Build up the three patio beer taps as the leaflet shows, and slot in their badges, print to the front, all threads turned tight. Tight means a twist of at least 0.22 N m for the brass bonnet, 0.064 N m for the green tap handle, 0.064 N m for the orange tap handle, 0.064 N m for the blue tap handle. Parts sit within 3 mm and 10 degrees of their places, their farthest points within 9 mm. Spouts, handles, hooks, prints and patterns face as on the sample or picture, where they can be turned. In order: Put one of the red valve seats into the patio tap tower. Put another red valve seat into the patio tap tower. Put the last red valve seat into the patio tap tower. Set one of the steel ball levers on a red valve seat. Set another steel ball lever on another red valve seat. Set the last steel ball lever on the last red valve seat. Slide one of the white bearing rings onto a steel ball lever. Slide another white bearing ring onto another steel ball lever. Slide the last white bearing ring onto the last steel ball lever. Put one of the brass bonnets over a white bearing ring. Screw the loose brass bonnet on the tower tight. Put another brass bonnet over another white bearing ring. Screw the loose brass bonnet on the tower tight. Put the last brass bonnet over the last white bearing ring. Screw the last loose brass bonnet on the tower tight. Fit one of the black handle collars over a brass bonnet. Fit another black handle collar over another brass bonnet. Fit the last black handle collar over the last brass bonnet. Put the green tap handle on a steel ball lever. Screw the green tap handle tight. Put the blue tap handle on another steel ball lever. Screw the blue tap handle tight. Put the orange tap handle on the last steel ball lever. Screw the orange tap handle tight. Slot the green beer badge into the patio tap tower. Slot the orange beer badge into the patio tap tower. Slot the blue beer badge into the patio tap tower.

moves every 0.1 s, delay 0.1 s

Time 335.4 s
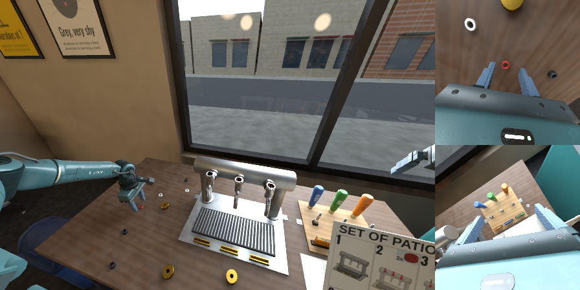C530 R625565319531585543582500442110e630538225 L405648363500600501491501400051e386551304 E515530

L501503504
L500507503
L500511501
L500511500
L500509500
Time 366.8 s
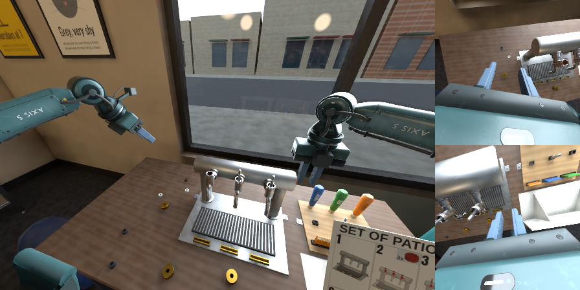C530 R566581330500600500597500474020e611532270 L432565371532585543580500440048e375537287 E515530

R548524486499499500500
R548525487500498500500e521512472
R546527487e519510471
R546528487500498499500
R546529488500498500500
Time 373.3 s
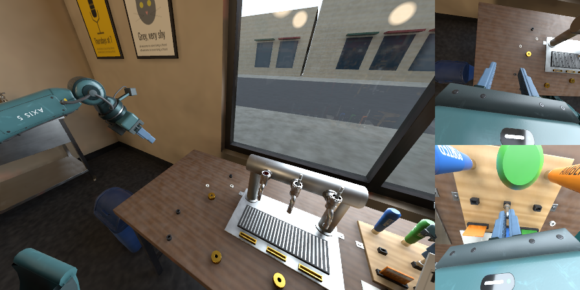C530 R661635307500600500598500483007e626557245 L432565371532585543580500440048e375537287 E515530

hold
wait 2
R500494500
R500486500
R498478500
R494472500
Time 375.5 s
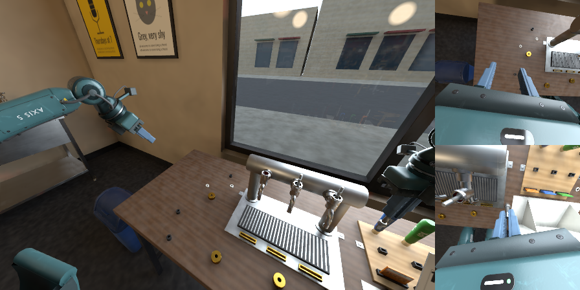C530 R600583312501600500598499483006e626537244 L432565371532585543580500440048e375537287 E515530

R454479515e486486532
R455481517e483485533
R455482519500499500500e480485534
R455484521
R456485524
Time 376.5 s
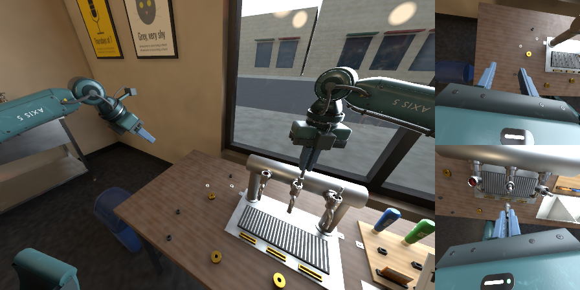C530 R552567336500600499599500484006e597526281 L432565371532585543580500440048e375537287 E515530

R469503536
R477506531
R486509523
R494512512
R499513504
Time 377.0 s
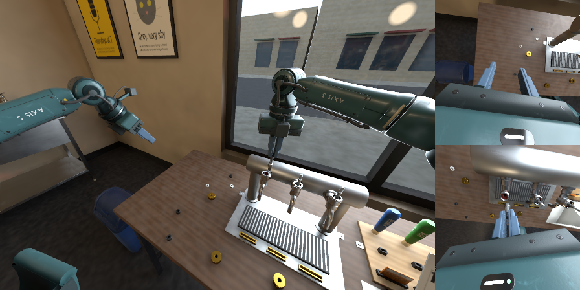C530 R539569352500600499599500484006e581527291 L432565371532585543580500440048e375537287 E515530

R501508500
hold
hold
hold
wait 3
R501501503
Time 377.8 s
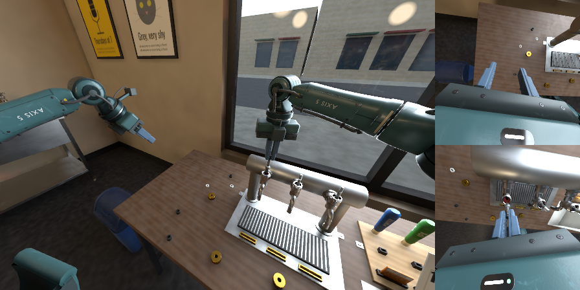C530 R539572352500600499599500484006e581528291 L432565371532585543580500440048e375537287 E515530

R501502506
R500504505
R499506502
R500510500
R500512500
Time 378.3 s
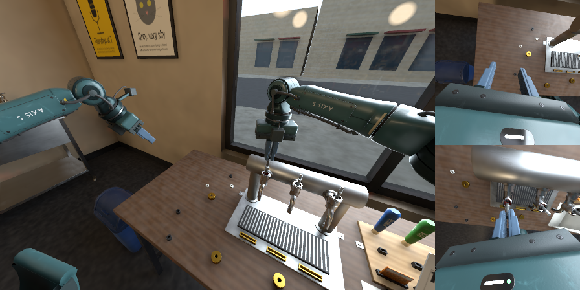C530 R539575354500600499599500484006e580530292 L432565371532585543580500440048e375537287 E515530

R500513500
R500513500
R500513500
R501512500
R501509500
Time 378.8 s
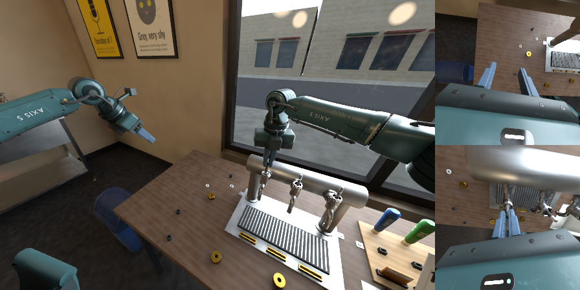C530 R539582354500600499599500484006e581533292 L432565371532585543580500440048e375537287 E515530

R500507500
hold
R500503500
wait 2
R500503500500500500514
hold
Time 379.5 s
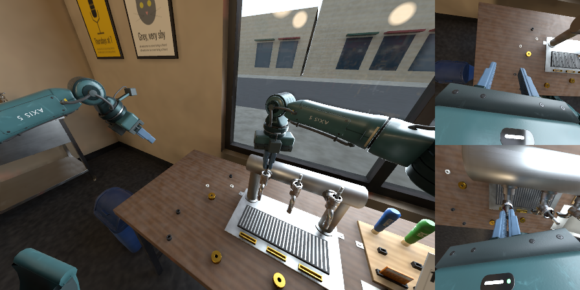C530 R539583354500600500599500483006e582534292 L432565371532585543580500440048e375537287 E515530

hold
hold
hold
hold
hold
R500493500
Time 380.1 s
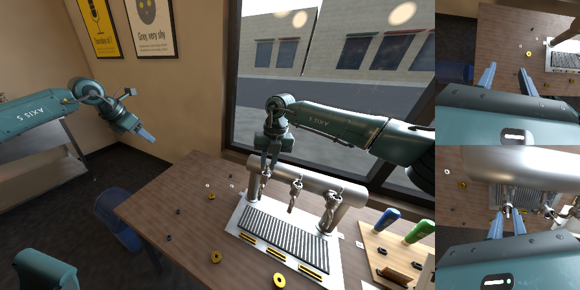C530 R539584354500600500599500483020e582534292 L432565371532585543580500440048e375537287 E515530

R500486499
R502484494
R506485487
R511488473
R515492461
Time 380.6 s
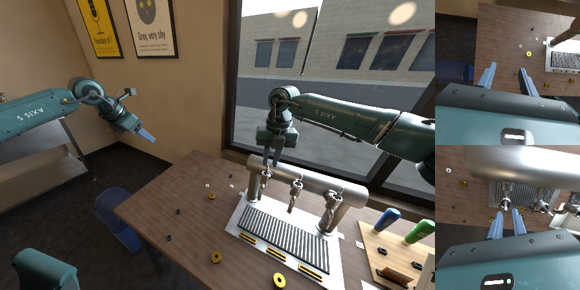C530 R541577350500600500599500483020e588530288 L432565371532585543580500440048e375537287 E515530

R515497455
R514501457
R511502467
R507501480e513496488
R503501491e505495494
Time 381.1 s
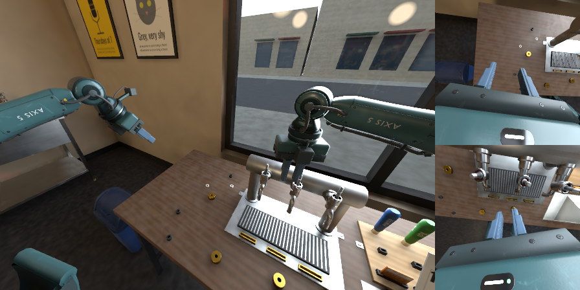C530 R548576329500600500599500483020e603529278 L432565371532585543580500440048e374537287 E515530

Re501499499
hold
R501500500
hold
B500498500
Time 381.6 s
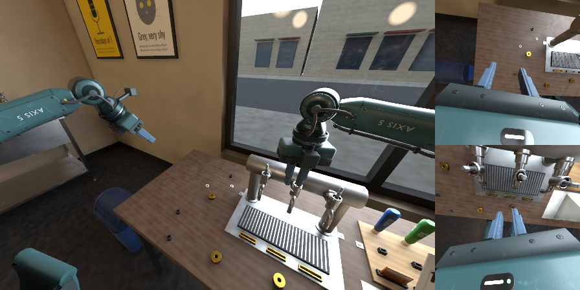C530 R549576328500600500599500483020e604529277 L432565371532585543580500440048e375537287 E515530

B499495500
B497491500
B496487500
B496483500
B495480500
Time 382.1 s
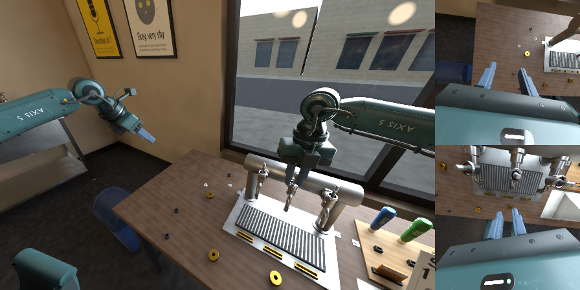C530 R549576328500600500599500483020e605529277 L432565371532585543580500440048e376537287 E515530

B494477500
B493475501
B492472501
B492469500
B491467500
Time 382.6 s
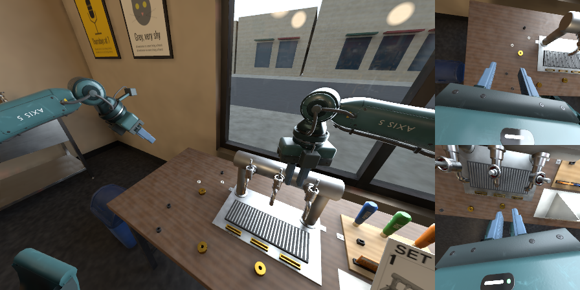C530 R549576328500600500599500483020e605529276 L432565371532585543580500440048e376537286 E515530

B491465500
B490464501
B490463501
B489462501
B489461500
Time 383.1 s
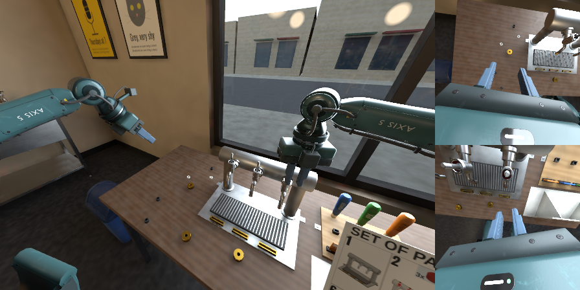C530 R549576328500600500599500483020e605529276 L432565371532585543580500440048e376537286 E515530

B490461500
B490461500
B490462501
B490463501
B490465501
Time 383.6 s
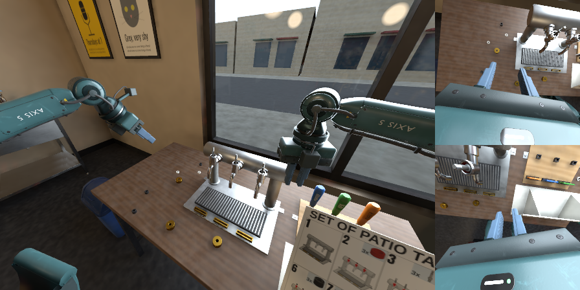C530 R549576328500600500599500483020e605529276 L432565371532585543580500440048e376537286 E515530

B491466500
B492468500
B492470500
B492473500
B493476500
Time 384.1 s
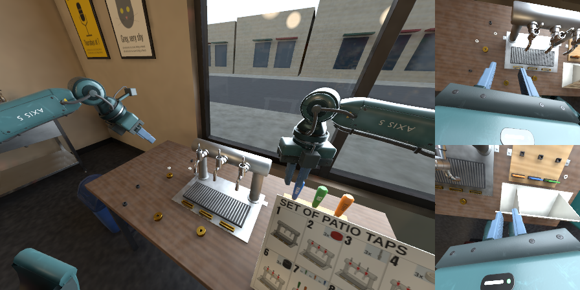C530 R549576328500600500599500483020e605529276 L432565371532585543580500440048e376537286 E515530

B495479501
B496482501
B496486500
B497490500
B498493500
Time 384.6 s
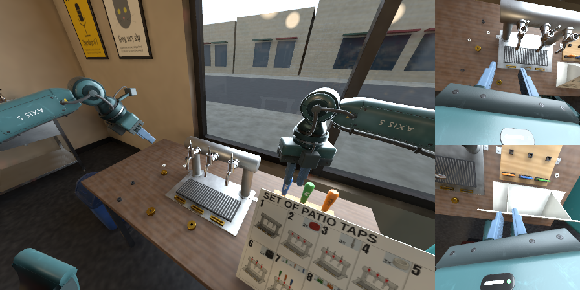C530 R549576328500600500599500483020e604529277 L432565371532585543580500440048e375537287 E515530

hold
hold
hold
hold
hold
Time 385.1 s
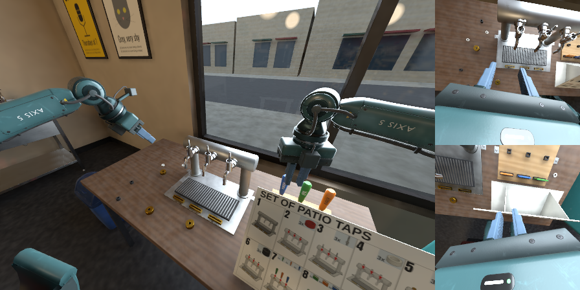C530 R549576328500600500599500483020e604529277 L432565371532585543580500440048e375537287 E515530

R507500501501499500514
R515499502503497500500
R529499503505493500500
R541500505508490499500
R549503508510488499500
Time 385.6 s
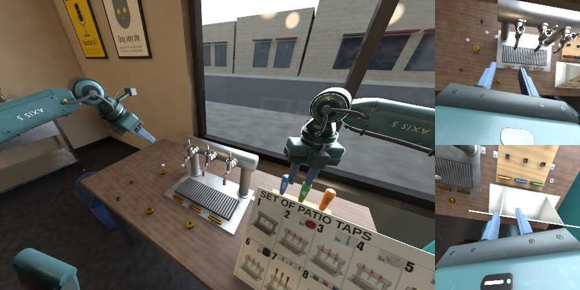C530 R558576329500600506600500491034e611531270 L432565371532585543580500440048e375537287 E515530

R551506509511486500500
R551510509512485501500
R549514508512485501500
R546518506512485502500
R543521504512486503500
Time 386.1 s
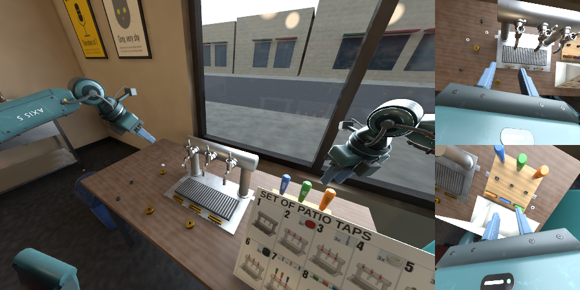C530 R585581334495596526599500517034e624539252 L432565371532585543580500440048e374537287 E515530

R540526502513486503500
R536530500512485504500
R531535496512485504500
R527538493512485505500
R521542490511485506500
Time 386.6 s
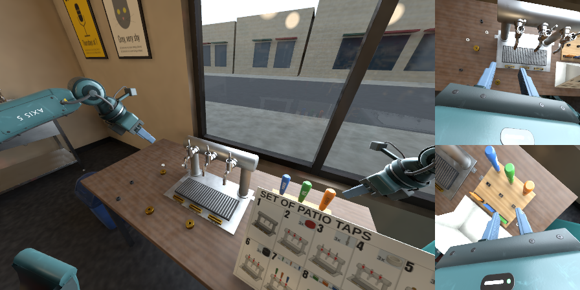C530 R604597333479587544590500543034e629549234 L432565371532585543580500440048e374537287 E515530

R517545487511485506500e502512481
R512547484510486506500
R508548482509486507500
R503549481508488506500
R500549481507490505500
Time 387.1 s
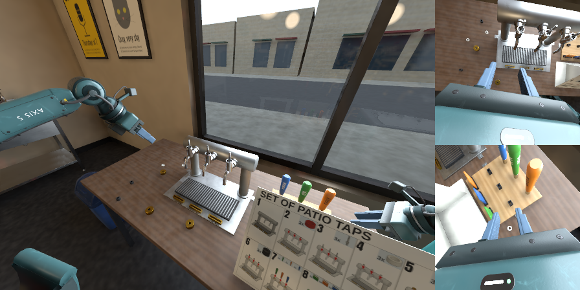C530 R612622325456575550576501565034e629558227 L432565371532585543580500440048e375537287 E515530

R498547483504494503500
R498543486
R498532492
R499520497
R500509500
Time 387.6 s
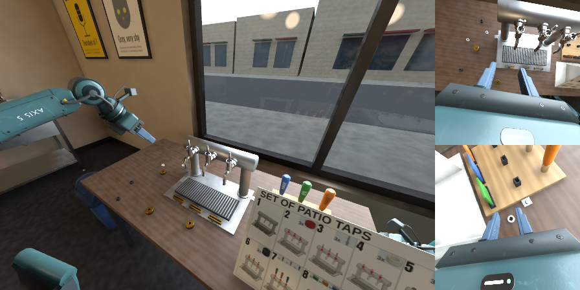C530 R611644319450570551571500570034e627566228 L432565371532585543580500440048e374537287 E515530

hold
hold
hold
hold
R500501502
R500503504
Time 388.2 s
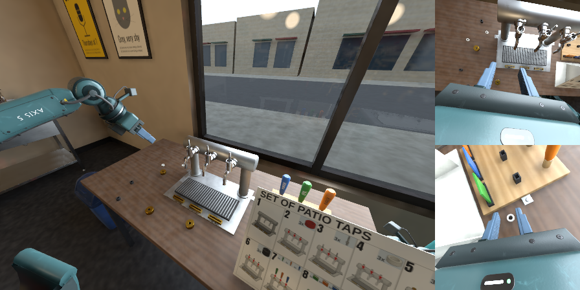C530 R611646319450571550571500570034e627567228 L432565371532585543580500440048e375537287 E515530

R500507503
R500511501
R500511500
R500509500
R500507500
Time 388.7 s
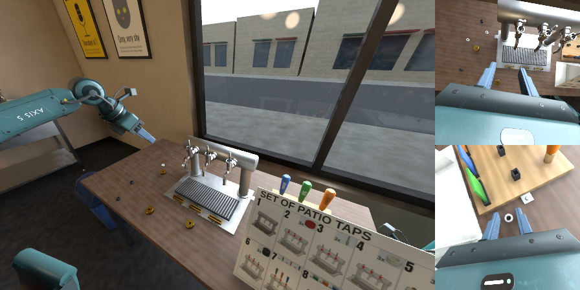C530 R611650320450571550571500570034e626570230 L432565371532585543580500440048e374537287 E515530

R499505500
hold
R500502500
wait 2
R500499500
R500497500
hold
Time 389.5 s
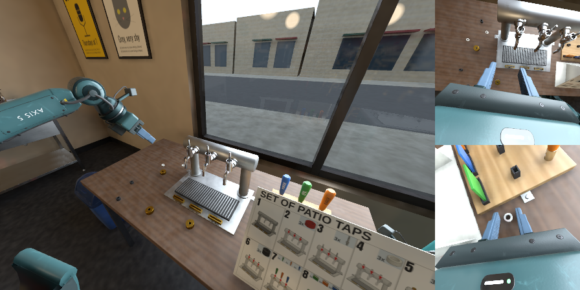C530 R611651320450571551571500570034e626570230 L432565371532585543580500440048e374537287 E515530

hold
hold
R500500500500499500474
hold
R500499500500500500500
hold
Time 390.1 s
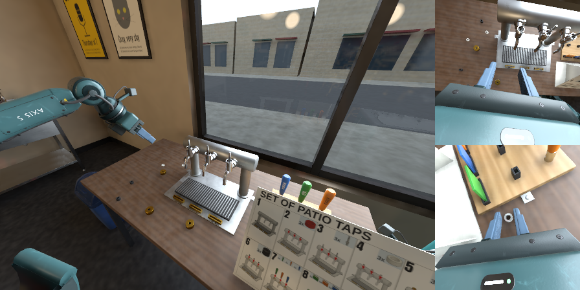C530 R611650320450571550571500571018e626570231 L432565371532585543580500440048e375537287 E515530

R500500500
hold
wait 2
R500494500
R500486501
R504474506
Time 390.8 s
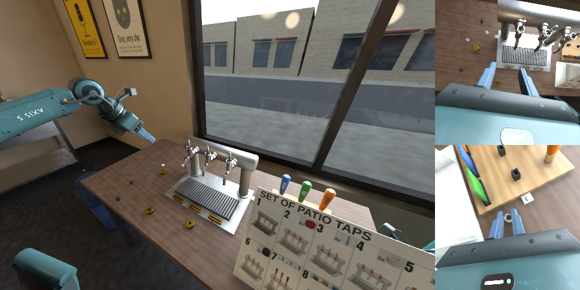C530 R611647320450571550571500570017e627568230 L432565371532585543580500440048e374537287 E515530

R506464512
R501458519e504482505
R494456524
R486456526
R479459526
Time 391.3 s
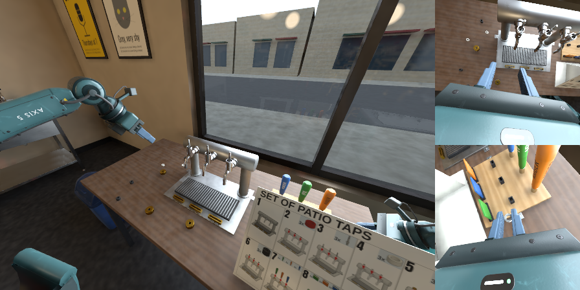C530 R610625330450571550571500570017e628560233 L432565371532585543580500440048e375537287 E515530

R473463526500501500500
R468465525
R465468524500501500500
R463470524500501500500
R461472523500501500500
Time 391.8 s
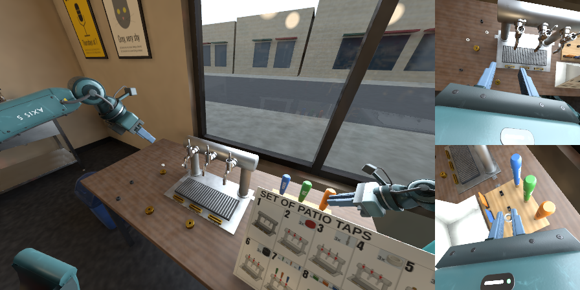C530 R592607344451571551572500569017e627555242 L432565371532585543580500440048e375537287 E515530

R459473521500502500500e494487522
R458475520e492486525
R457476520e490488526
R456477519500501500500e488487528
R455478519501502500500
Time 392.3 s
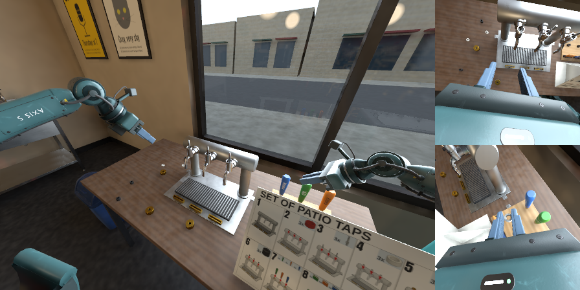C530 R569593354452571552574500568017e622548256 L432565371532585543580500440048e374537287 E515530

R455479518
R454480517500501500500
R454481517500502500500
R453481516
R453481515
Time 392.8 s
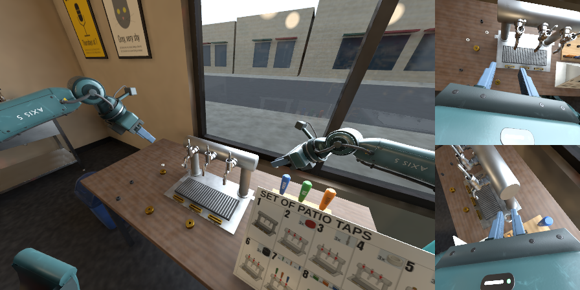C530 R544582364454571553576500566017e611541272 L432565371532585543580500440048e375537287 E515530

R453482515500501500500
R452483515500502500500e468485527
R451483514e466485525
R453485512e465486522
R456488511
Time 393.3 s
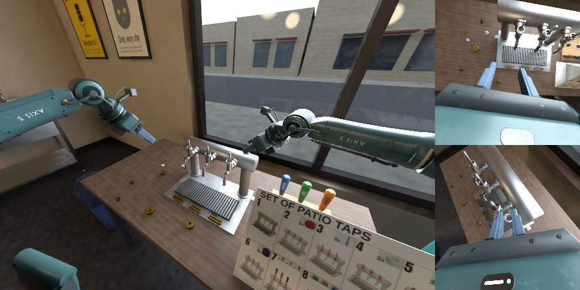C530 R518573371455571554577500564017e593534286 L432565371532585543580500440048e375537287 E515530

R465492508
R476496505
R488504502
R496510501
R500508500
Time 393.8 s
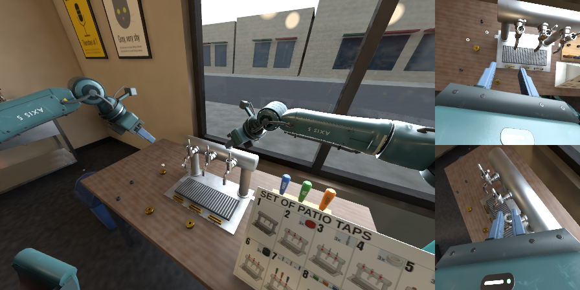C530 R506573374455571554577500564017e584533290 L432565371532585543580500440048e375537287 E515530

hold
hold
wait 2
R501501500
R502502500
R502505500
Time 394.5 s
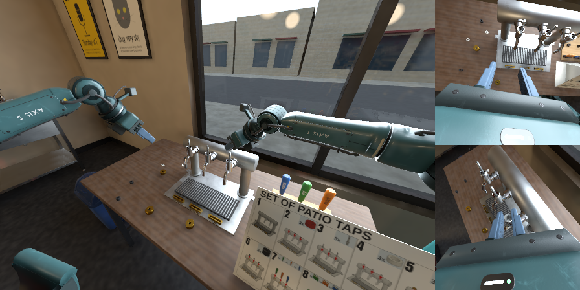C530 R507574374455571554577500564017e585534290 L432565371532585543580500440048e375537287 E515530

R501507500
R500511500
R500514500
R500516500
R500516500
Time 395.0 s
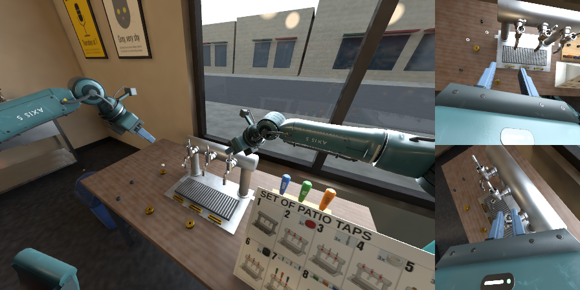C530 R507580374455571554577500564017e585537291 L432565371532585543580500440048e375537287 E515530

R500516499
R500515499
R500511500
R500507500
R501504500
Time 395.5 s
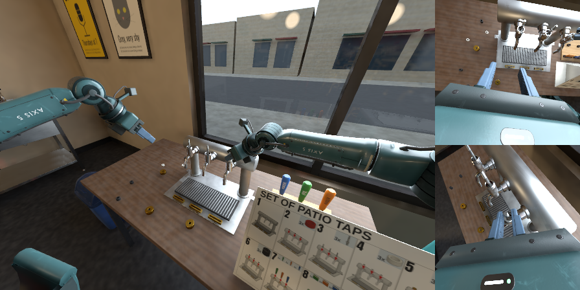C530 R507587374454571554577500564017e585540291 L432565371532585543580500440048e375537287 E515530

R501502500
hold
hold
R501502500499500500514
hold
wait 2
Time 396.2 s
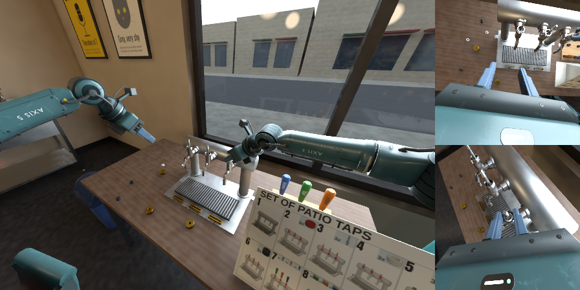C530 R507587373454571554576501564031e585540291 L432565371532585543580500440048e375537287 E515530

hold
hold
R500493500
R500485500
R500477500
R501473499500501500500
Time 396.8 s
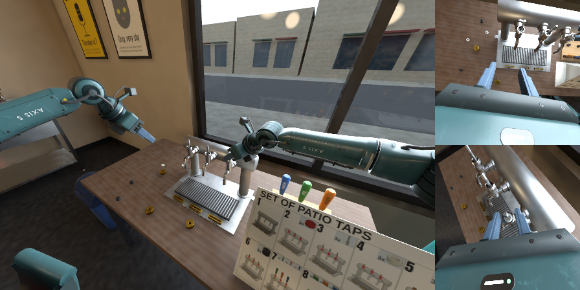C530 R507583373454571554577501564031e585538291 L432565371532585543580500440048e375537287 E515530

R508476497500503499500
R516483492500505499500
R530488486499509499500
R542490480498512499500e531481477
R549492477498514499500
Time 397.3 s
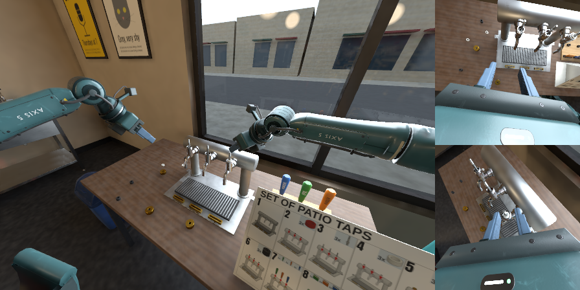C530 R517573369461572558583500556031e595529284 L432565371532585543580500440048e375537287 E515530

R551493476497515499500
R552494476497517499500
R553495476497517499500
R553495476496518499500e525491468
R553495476496518499500e521491469
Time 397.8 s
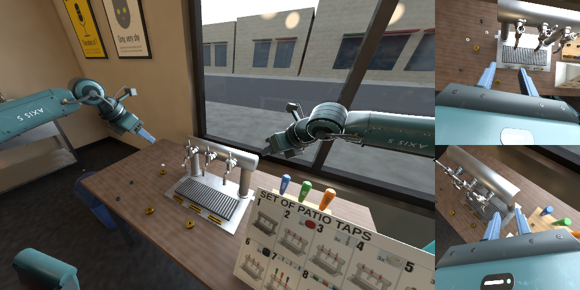C530 R545569356480575563596501529031e611524267 L432565371532585543580500440048e375537287 E515530

R553495476496518499500
R553496475496518499500
R553496475496519499500
R553495476497519499500
R553495476497518500500e513502469
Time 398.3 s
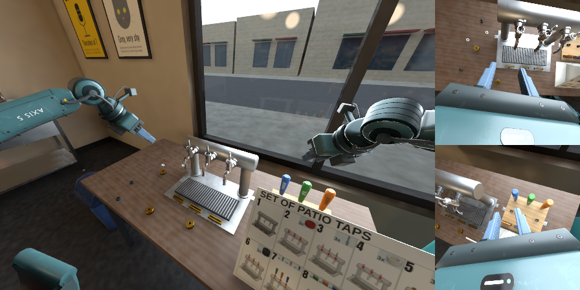C530 R573566343503579561600500495031e621524250 L432565371532585543580500440048e374537287 E515530

R553495476496518500500e512502469
R553494476496518500500e511506471
R552494476497517500500e509506472
R552494476497516501500
R551494476497516501500
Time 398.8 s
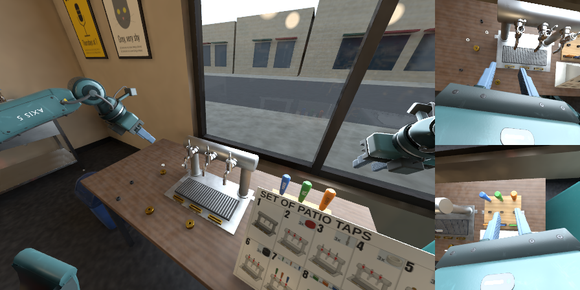C530 R602563330521582553593500463031e627527234 L432565371532585543580500440048e374537287 E515530

R548494478497515501500
R543493481498512500500
R531495486499508500500
R519497491499505500500
R509498496499503500500
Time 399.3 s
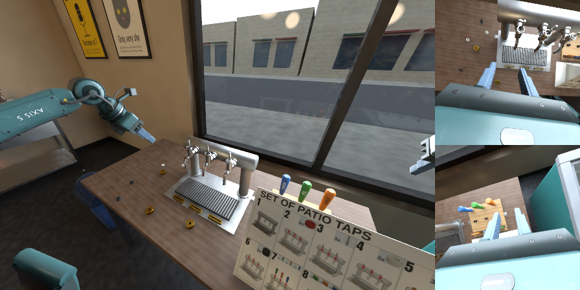C530 R624561319530585544583500444031e629531225 L432565371532585543580500440048e374537287 E515530

hold
hold
hold
hold
B501502499
B501505498
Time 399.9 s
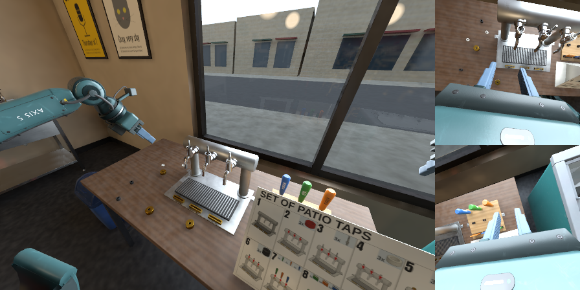C530 R625560319531585543582500442031e629531225 L432565371532585543580500440048e374537287 E515530

B502509496
B503513495
B505516493
B506519492
B506522490
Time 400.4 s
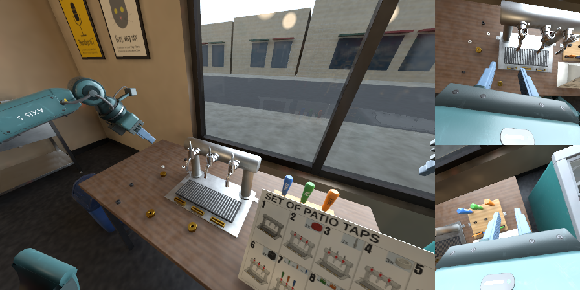C530 R625560319531585543582500442031e629531225 L432565371532585543580500440048e374537287 E515530

B507526489
B508528488
B509531487
B509533486
B509534486
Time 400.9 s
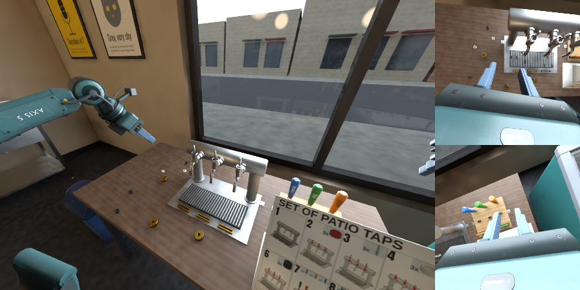C530 R625560319531585543582500442031e629531225 L432565371532585543580500440048e374537287 E515530

B510535485
B511537484
B511538483
B511539484
B511539484
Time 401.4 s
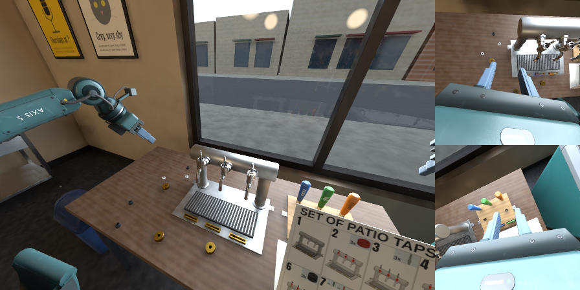C530 R625560319531585543582500442031e629531225 L432565371532585543580500440048e375537287 E515530

B511539484
B510538483
B510537484
B510536485
B510534485
